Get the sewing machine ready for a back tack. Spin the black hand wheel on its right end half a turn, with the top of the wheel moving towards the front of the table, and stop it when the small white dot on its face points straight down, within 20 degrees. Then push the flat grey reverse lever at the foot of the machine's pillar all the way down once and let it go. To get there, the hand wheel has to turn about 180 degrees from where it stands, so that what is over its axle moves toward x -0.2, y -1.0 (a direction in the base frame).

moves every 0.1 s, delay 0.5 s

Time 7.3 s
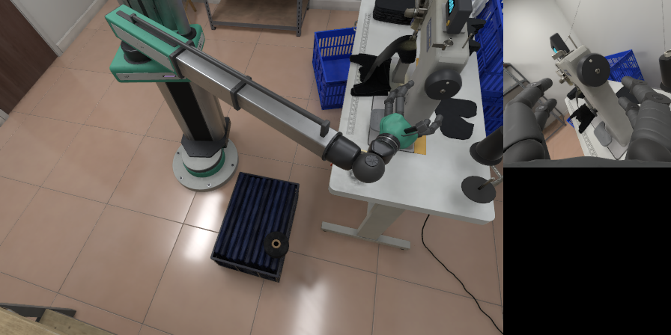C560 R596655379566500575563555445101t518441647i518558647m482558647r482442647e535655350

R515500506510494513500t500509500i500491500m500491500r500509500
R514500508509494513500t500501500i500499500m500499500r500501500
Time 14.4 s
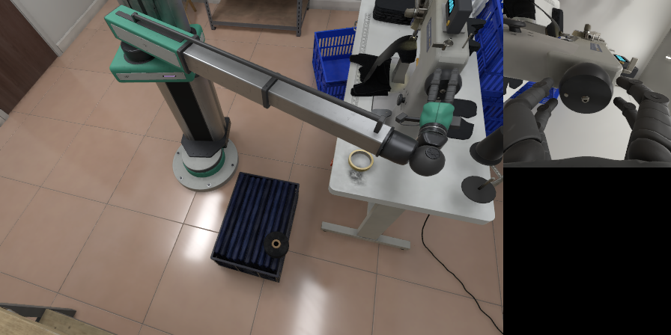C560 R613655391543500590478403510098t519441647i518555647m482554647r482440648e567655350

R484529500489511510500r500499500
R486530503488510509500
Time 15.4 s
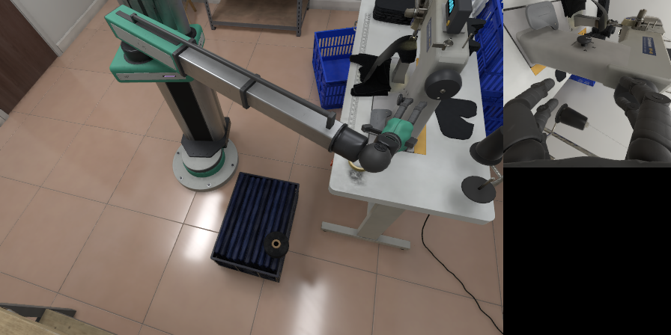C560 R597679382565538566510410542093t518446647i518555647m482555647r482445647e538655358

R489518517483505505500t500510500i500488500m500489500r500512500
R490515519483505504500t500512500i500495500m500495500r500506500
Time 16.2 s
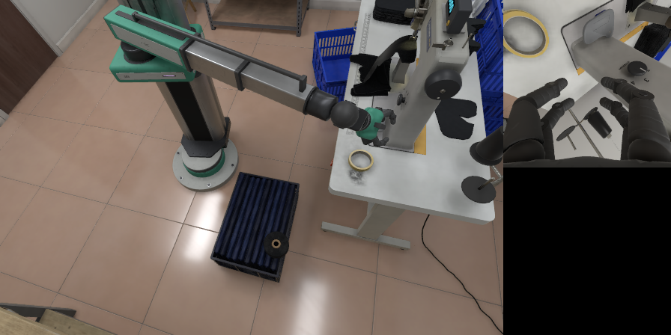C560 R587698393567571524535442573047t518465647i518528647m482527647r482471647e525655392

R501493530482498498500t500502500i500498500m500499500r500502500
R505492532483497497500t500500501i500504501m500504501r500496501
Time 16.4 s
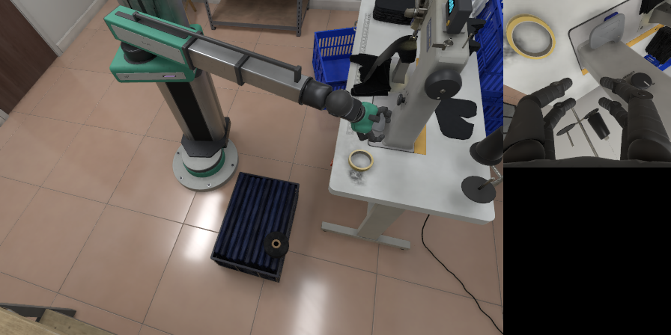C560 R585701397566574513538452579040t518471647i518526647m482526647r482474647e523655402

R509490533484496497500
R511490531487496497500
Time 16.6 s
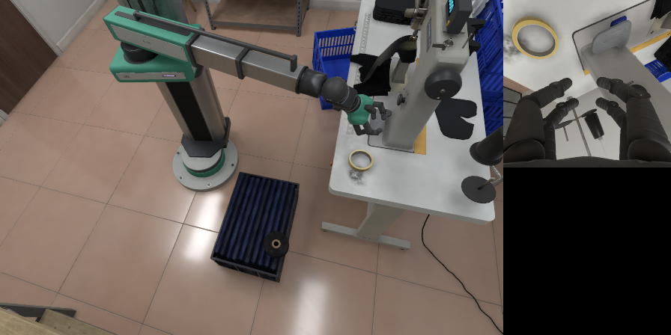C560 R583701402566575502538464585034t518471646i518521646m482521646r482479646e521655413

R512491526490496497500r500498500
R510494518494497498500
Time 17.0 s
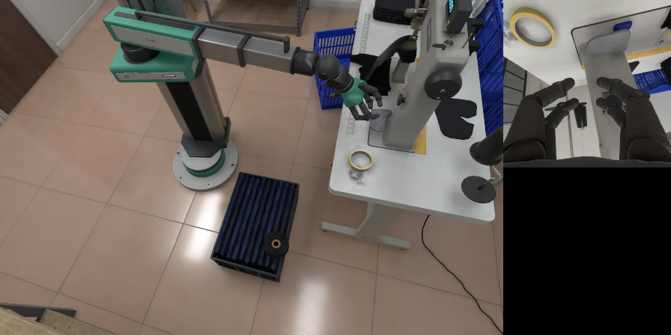C560 R584698415570570483535487593031t518474646i518522646m482522646r482478646e518655435

hold
R500500501500500500500
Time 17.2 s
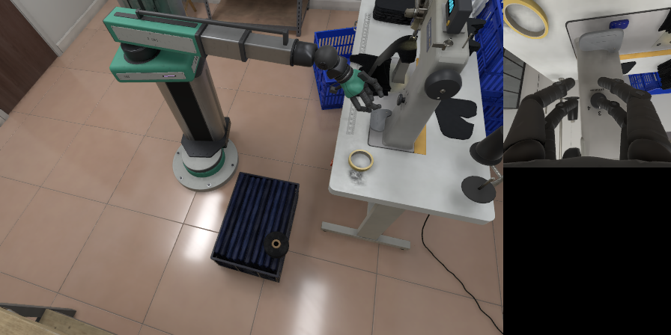C560 R586696422572566479532496595033t518475647i518524646m482524646r482476646e518655444

hold
hold
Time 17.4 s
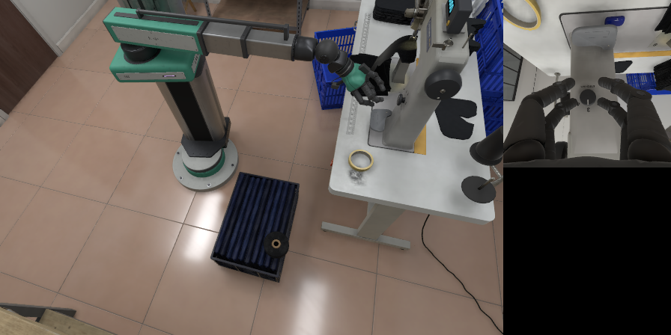C560 R588694426574564477530501596034t518475647i518524646m482524646r482475646e519655449

R500504499e500505500
R500511499e500512500
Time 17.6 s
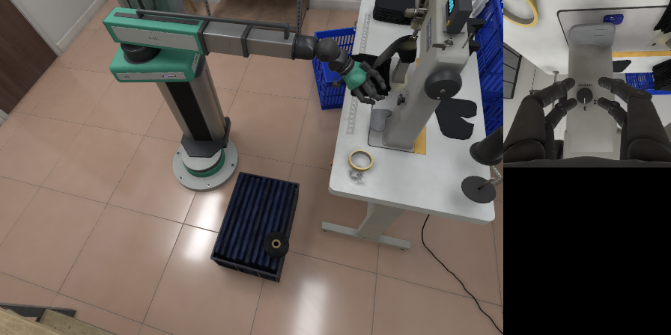C560 R589694427574563477529501596034t518475647i518524646m482524646r482475646e519655449

R500519500e501518500
R500525500e502521500
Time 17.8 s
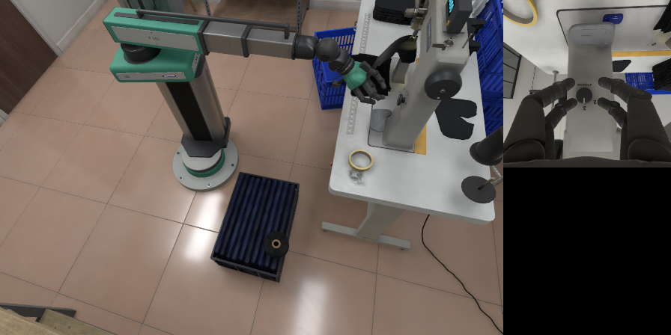C560 R589694427574563477529501596034t518475647i518524646m482524646r482475646e519655450

R500528500e503522499
R500526500e502522500
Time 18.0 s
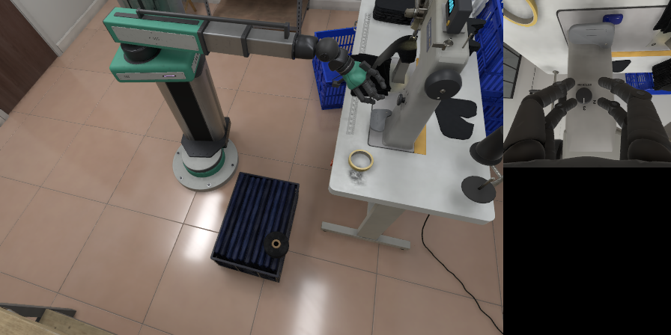C560 R589694427574563477529501596034t518475647i518524646m482524646r482475646e519655450

R500526500e501521500
R500524500e501521500
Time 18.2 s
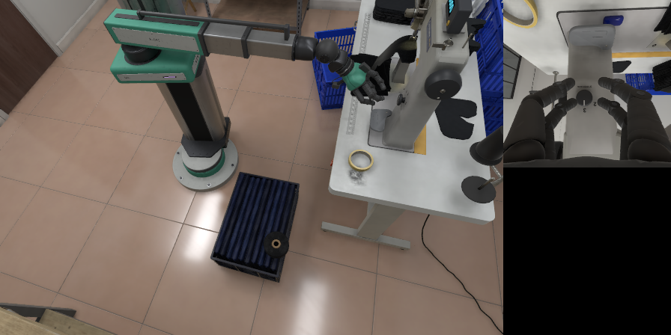C560 R589697427574563477529501596034t518475647i518524646m482524646r482475646e519660449

R500524500e501521500
R500524500e500521500
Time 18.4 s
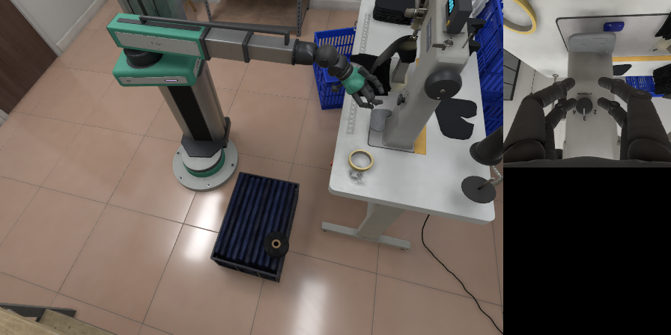C560 R589701427574564477529501596034t518475647i518524646m482524646r482475646e520662449

R500520500e499521501
R500512500e498515501
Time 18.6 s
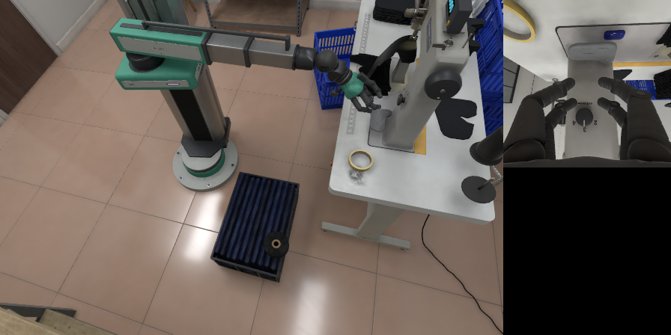C560 R589708427573564477529501596034t518475647i518524646m482524646r482475646e520670449

hold
hold
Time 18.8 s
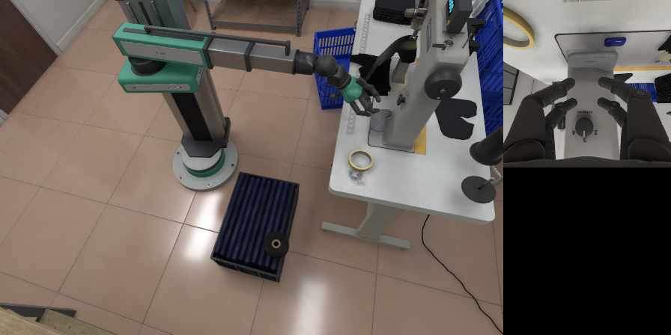C560 R589712427573564477529501596034t518475647i518524646m482524646r482475646e520672449

R504499500t500503500i500497500m500497500r500503500
R508500500t500511500i500490500m500490500r500510500
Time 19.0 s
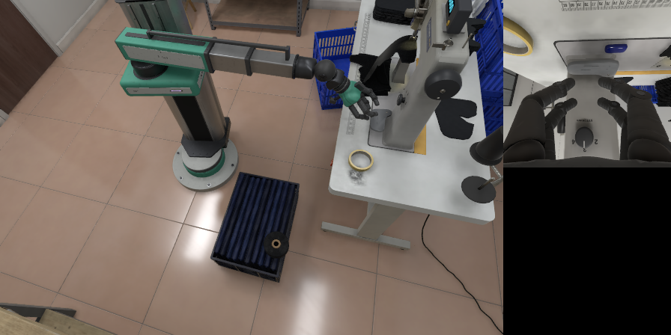C560 R589717427573564477529501596034t518475647i518524646m482524646r482475646e520677449

R513500500t500504499i500495499m500495499r500505499
R516500501t500502500i500498500m500498500r500502500
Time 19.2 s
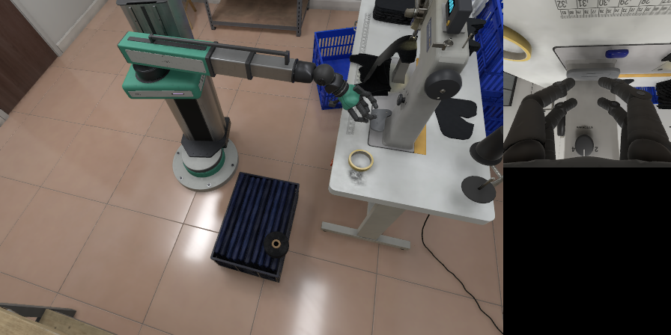C560 R589720427574563477529501596034t518475647i518524646m482524646r482475646e519681449

R516502501500500501500t500501500i500499500m500499500r500501500
R515504500501500502500t500507498i500493498m500492498r500508498
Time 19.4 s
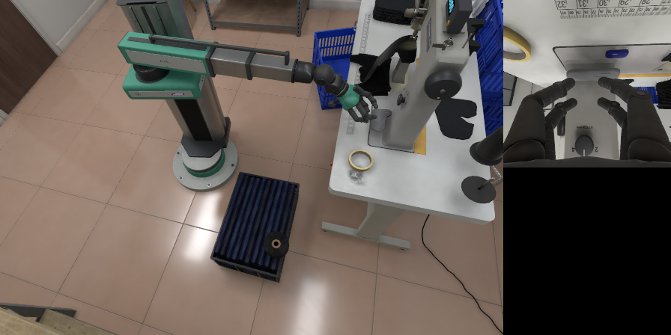C560 R589720427574563477529501596033t518475647i518524646m482524646r482475646e520681449

R512506499501500504500t500502500i500498500m500498500r500502500
R508508499501500505500t500501500i500499500m500499500r500501500
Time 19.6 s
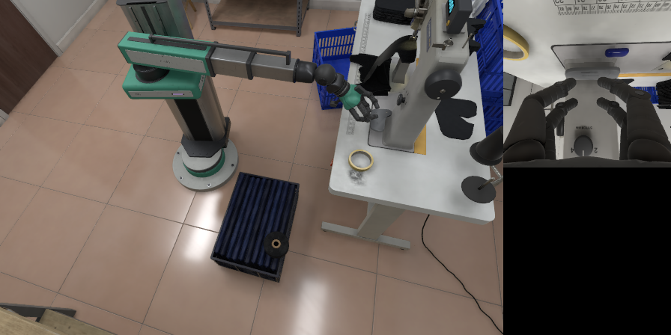C560 R590720427574563477529501596027t518479647i518522646m482522646r482478646e521681449

R504509500502500506500t500504499i500494498m500494498r500506498
R501510500503500506500t500499500i500500501m500500501r500500501
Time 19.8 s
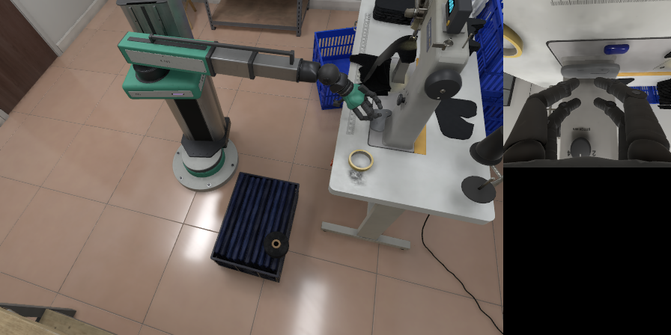C560 R594720428574563477529501596022t518481646i518518646m482518646r482481646e525681450

R501510500502500506500t500504499i500494498m500493498r500507498
R501509500502500506500t500507497i500489496m500489496r500511496
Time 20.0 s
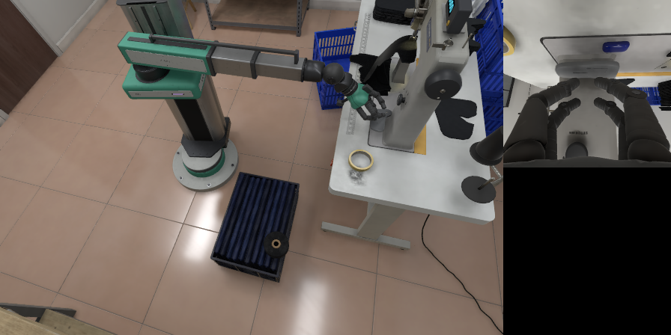C560 R597721428573564477529501596018t518483646i518517646m482517646r482483646e529681449

R501509500502500505500t500508498i500490497m500489496r500511496
R501508499502500505500t500507498i500491497m500491497r500509497
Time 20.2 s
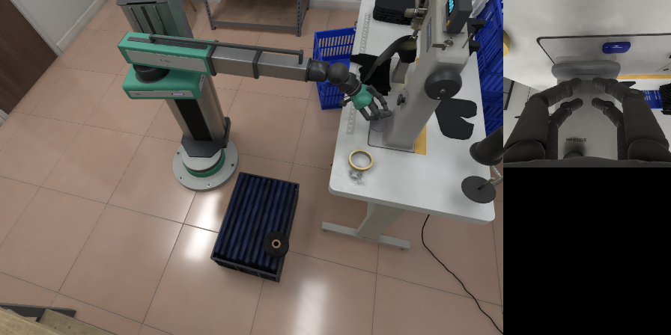C560 R599722428570567477529502596015t518484646i518516646m482515646r482484646e532681449

R502506500502500504500t501493504i500509505m500508504r500492504
R502504500501500503500t501491504i500509504
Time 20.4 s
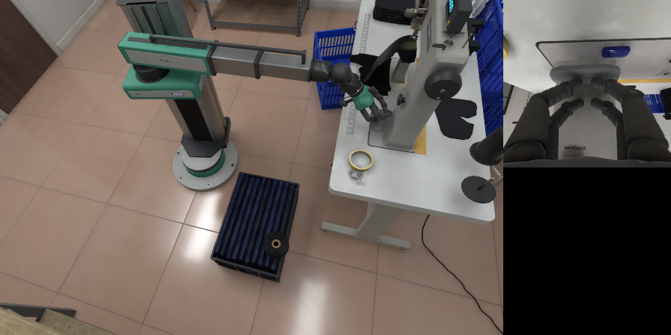C560 R599725428567571479529501596010t518487645i518513645m482512645r482488645e534681448

R501502500501500502500t501490504
Rt501491503i500507502m500504501
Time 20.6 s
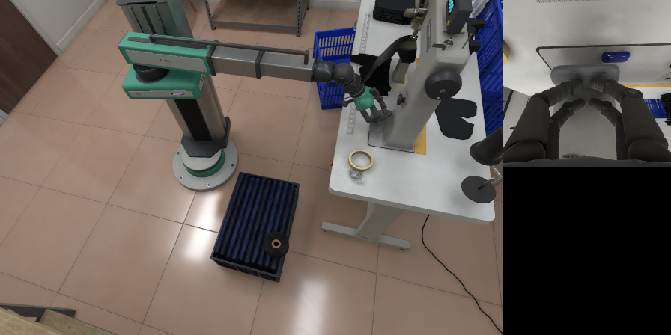C560 R599727428563575480529501596001t518490644i518507643m482507643r482493643e537681447

Ri500506502r500499500
R501501500t501493503i500506502
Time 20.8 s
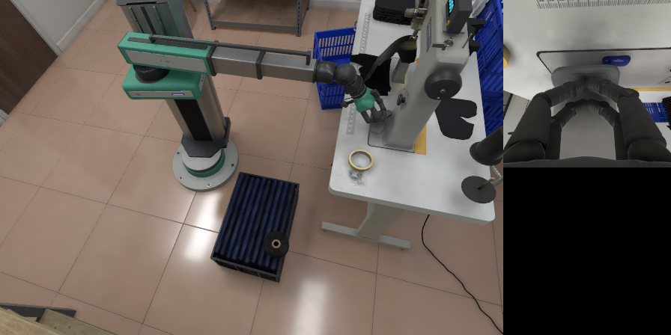C560 R599728427561577480529501596000t518492644i518505643m482506643r482494643e538681447

hold
Rt500495502
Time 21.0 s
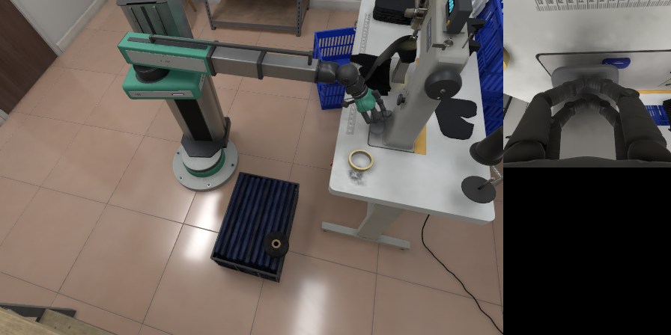C560 R600729428559579481529501596005t518489645i518510645m482512646r482488646e540681447

R501500499
Ri500503501
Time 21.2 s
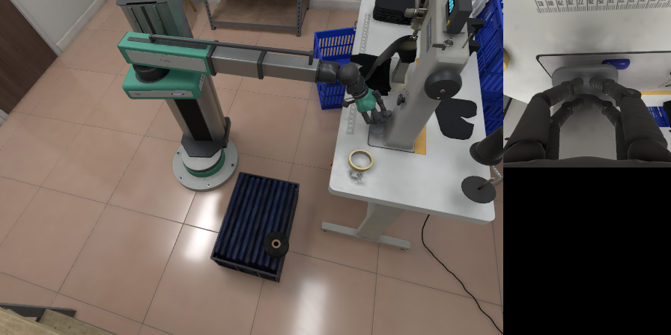C560 R599729428558579481529501596009t518487646i518512646m482514647r482486647e540681447

R501501499500500500500t500496501
R503502498500500501500t500497501
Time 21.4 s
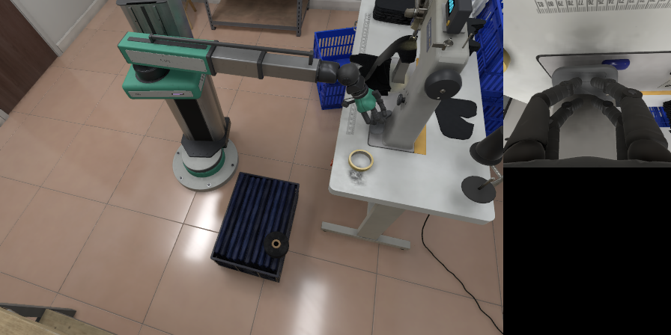C560 R599729428558579481529501596013t519485647i518514646m482514647r482486647e540681447

R504503498501500502500i500502501
R504503498
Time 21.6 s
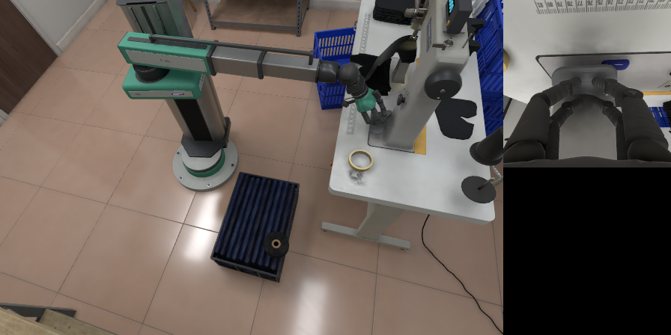C560 R599729428558579481529501596015t519484647i518515647m482514647r482486647e540681447

R504502498500499501500t500499501
Rt500499500i500501501
R504502499500500500500
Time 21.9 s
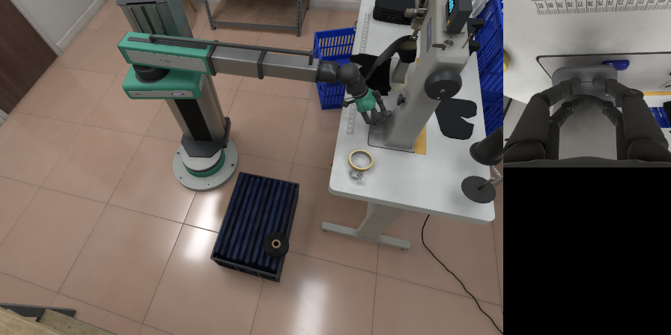C560 R599730428558580482529501596016t519484647i518516647m482514647r482486647e540681447

Rt500499500i500500501
Rt500500501
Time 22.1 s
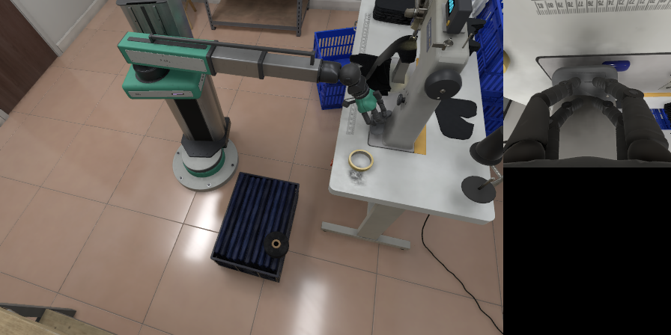C560 R600730428556581482529501596016t519483647i518516647m482514647r482486647e541681446

R503501498500500499500t500494501i500508502m500507500r500493500
R502498499499500497500t500483500i500519501m500515500r500484500
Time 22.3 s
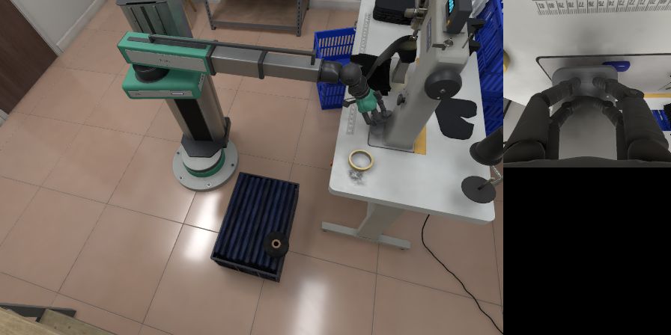C560 R600730428556581482528501596016t519484647i518516647m482514647r482486647e542681446

R501495499498500494500t501471499i500531500m500523500r500477500
R500491500498500493500t500462497i500543498m500527500r500473500
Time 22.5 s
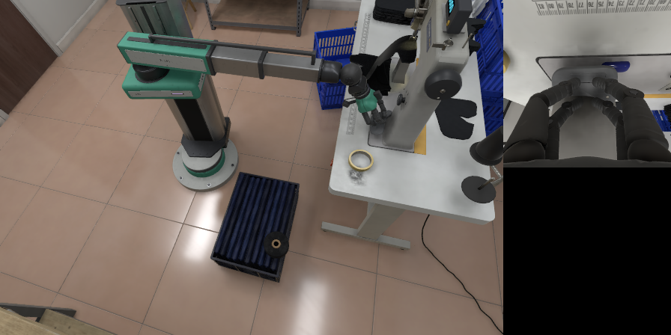C560 R600730428555581482529501596016t518483647i518515646m482514647r482486647e542681446

R499490501497500492500t500466497i500550495m500528500r500472500
R500490501497500493500t500480500i500552490m500528500r500472500
R500490500497500494500t500483501i500546487m500528499r500472499
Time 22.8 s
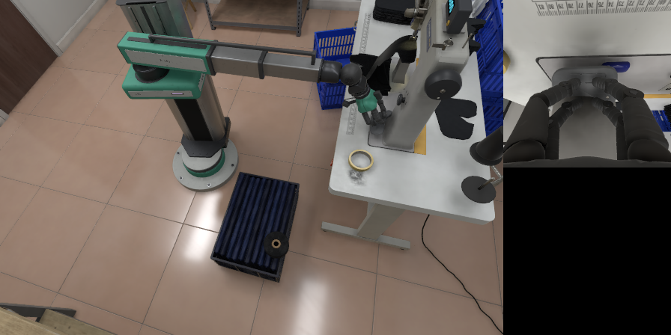C560 R600730428555581482529501596016t518483647i518515646m482515647r482485647e542681446

R501491500498500494500t500490502i500514500m500522499r500478499
R500492500499500495500t500494502i500493507
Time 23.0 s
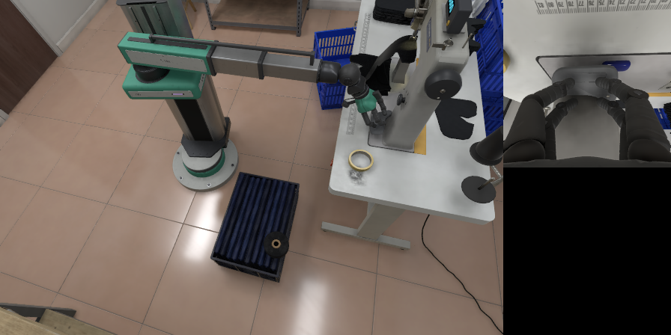C560 R599730428558579481529501596040t518469647i518524646m482527647r482473647e540681446

R499492500498500495500t500496500i500484510
R497491501498500494500i500488506
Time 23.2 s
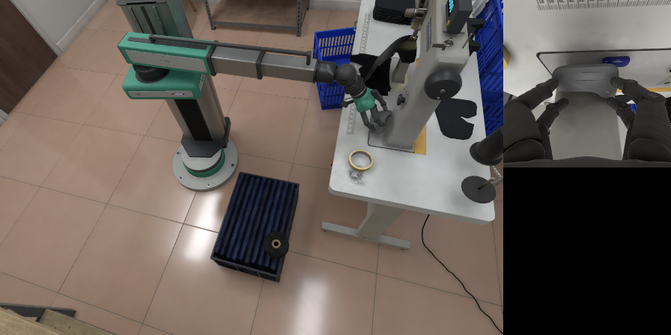C560 R599728428562576480529501596090t518445645i518551645m482544647r482456647e537681447

R493488501498500493500
R488486501497500491500
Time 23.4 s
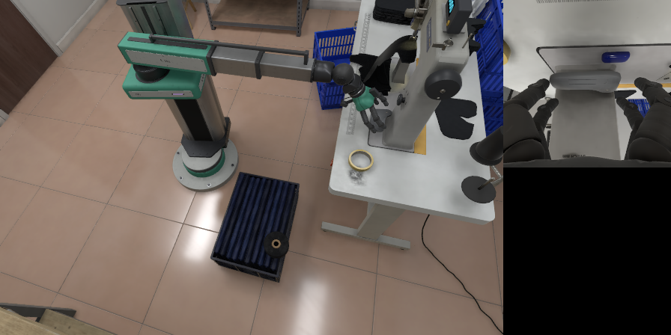C560 R599726428566573479529502596126t518434646i518583639m482561648r482439648e535681448

R480485502497500491500
R474487503497500492500
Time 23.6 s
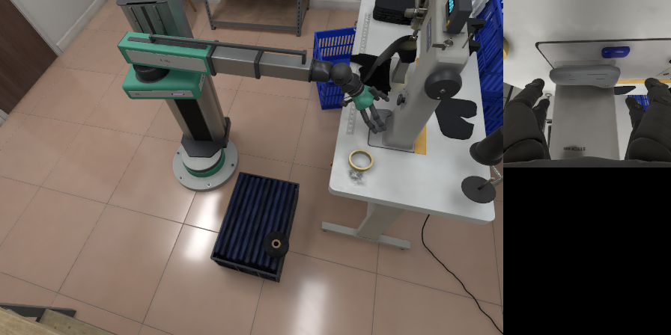C560 R599723428569569478529501596126t518428647i518583642m482574647r482426646e533681449

R471489504498500494500
R473492504498501495500
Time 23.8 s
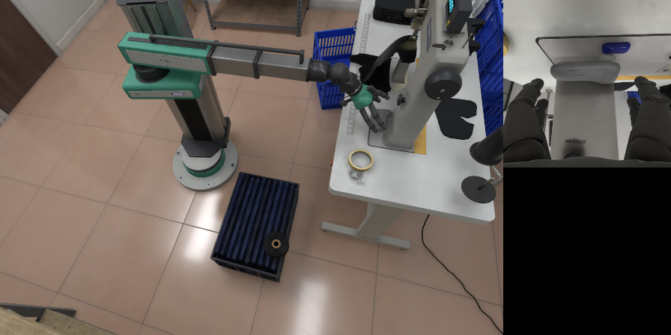C560 R599721428572565477529501596126t518426646i518576646m482574647r482426646e529681449

R477494504
R483497504499500498500
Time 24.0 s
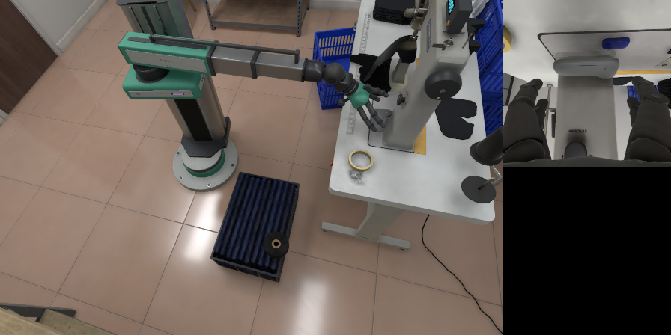C560 R596718428576560476529501596126t518425646i518575646m482574647r482426646e523681451

R491498502
hold
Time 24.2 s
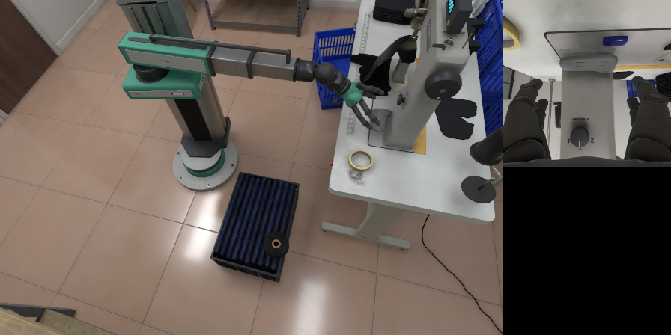C560 R589715429580555475529501596126t518425646i518575646m482574647r482426646e515681452

hold
hold
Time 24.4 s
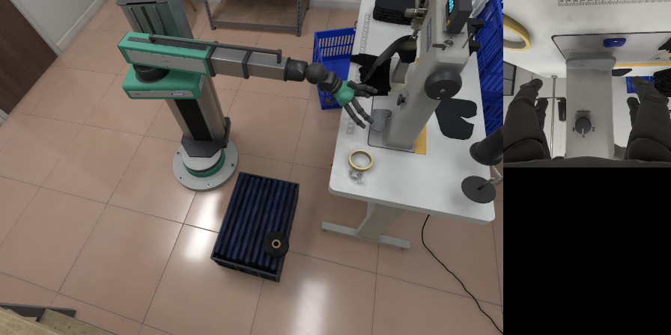C560 R585713429581553474530501596126t518425646i518575646m482574647r482426646e511681453

hold
hold
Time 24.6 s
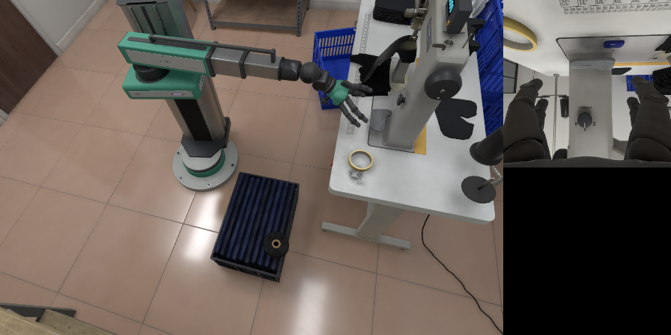C560 R581713430582552474530501595126t518425646i518575646m482574647r482426646e507681454

hold
hold
